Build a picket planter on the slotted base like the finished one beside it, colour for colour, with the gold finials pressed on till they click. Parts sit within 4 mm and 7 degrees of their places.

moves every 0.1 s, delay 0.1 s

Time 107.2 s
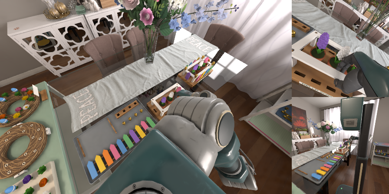C560 R558662338484599500445492583018t515531624i524563625m506563625r490543556l478542551e578610238 E454560

R498506500
R498505500
R499503500
hold
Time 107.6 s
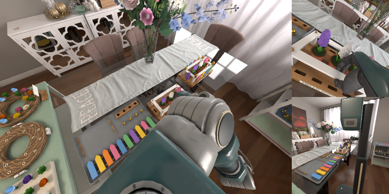C560 R558665338484599500445492583018t515531624i524563625m506563625r490543556l478542551e577611239 E454560

hold
Rt502511497i499494498m500495498
R499500500500500501500t499500500i500499500m500499500
R499500500499500501500t500499500i500501500m500501500
R499500500499500501500t500499500i500502500m500502500
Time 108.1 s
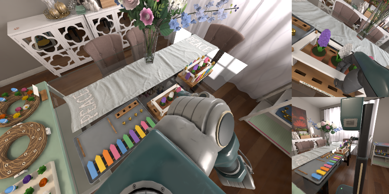C560 R558665338483599499445491583020t515529624i524564626m507564625r490543556l478542551e577611239 E454560

R499500500499500501500t500499500i500502500m500502500
R499499500499500501500t500498500i500503500m500503500
R499491500t500497500
R498481499500499501500i500502500r500500501l500500501
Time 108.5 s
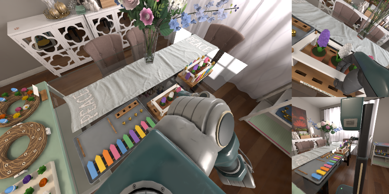C561 R558664338482598498445492583025t514527624i524567626m507567625r490543556l478542551e578610239 E454560

R496471492500497500500r500499504l500499504
R493468484499494500500r500497505l501497504
R483477474498490500500r500498506l500499504
R473489469497487500500r500500504
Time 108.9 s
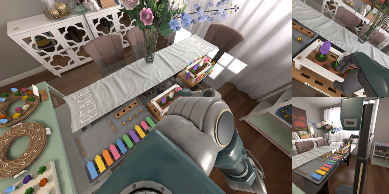C560 R555653332482598495438492578027t514526624i524568626m507568625r490540561l478539555e581605236 E454560

R469497471497487500500r500500504l500500502
R471499476497489500500r500500502e497498492
R474500478498490500500r500500502l501500502
R476501481498491500500r500500502
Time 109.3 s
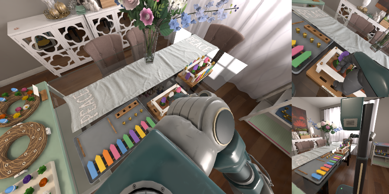C560 R544652321484598489426495567028t514525624i524568626m507568625r490540564l478540557e581603231 E454560

R485501488l500500502
R494500496499498500500
hold
R499500500
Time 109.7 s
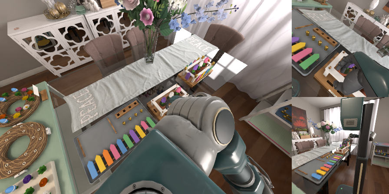C560 R540652318485598487423496563028t514525624i524568626m507568625r490540566l478540559e581603231 E454560

Rl501500501
Rt500496501i499506501m499497498
Rt500485502i497518502m498484486
Rt500472501i495529501m499478470
Rt501468498i495531497m500480458
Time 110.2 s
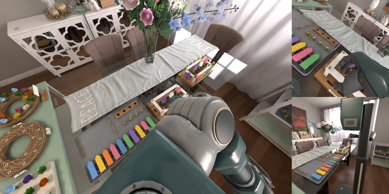C560 R540652318484598487423496563037t514517626i523580628m505558617r490540566l479540560e581603231 E454560

Rt501476497i494520496m501491465
Rm501497482
Ri497504498m501499494
Rm500500496
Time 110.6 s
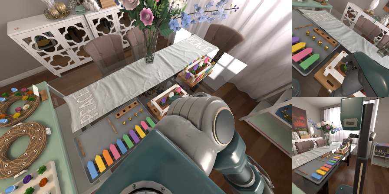C560 R540652318484598487423496563070t515489623i516605624m506543578r490540566l479540560e581603231 E454560

R497500499t500502501i499497501
R488498494500496500500t500508501i500494501
R477498488499492500500t500513501i500489500
R466500482498489499500t500513501i500489500
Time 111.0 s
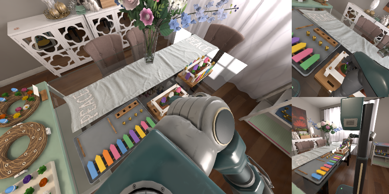C560 R537652316485598486421496561064t515492624i515598626m506543574r490540566l479540560e581603231 E454560

R458503478497486499500i500490499
R453504475497484500500i500489500
R451506474497484500500t500502498i500488500e495514513
R450507473497484500500t500507499i500487500e501511520
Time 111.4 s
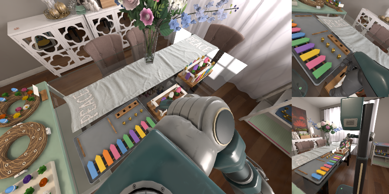C560 R520653307489597480410499544045t515504625i515584625m506543574r490540566l479540560e580606234 E454560

R450507473496483499500t500510500i500495500e505511529
R451507473496483499500t500511500i500495500e499515531
R451508473497483500500t500511500e488522528
R450509472497483500500t500499500e480526526
